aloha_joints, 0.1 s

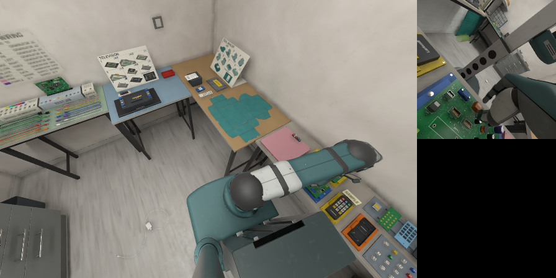R joints 93 73 63 82 163, 28 -492 856, 18 3 -98, -18 98 0, 10, tips 15 29 124, 15 64 125, 7 44 73. Torso joints 745. Base. Camera 6 150 1684, 51 -18 -84, -32 -95 0
[1.626, 1.272, 1.103, 1.432, 2.846, 0.11, 0.015, 0.029, 0.124, 0.015, 0.064, 0.125, 0.007, 0.044, 0.073, 0.745, 0.000, 0.000, 0.000]

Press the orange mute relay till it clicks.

[1.626, 1.273, 1.100, 1.434, 2.846, 0.09, 0.015, 0.032, 0.124, 0.016, 0.062, 0.125, 0.006, 0.043, 0.074, 0.745, 0.000, 0.000, 0.000]
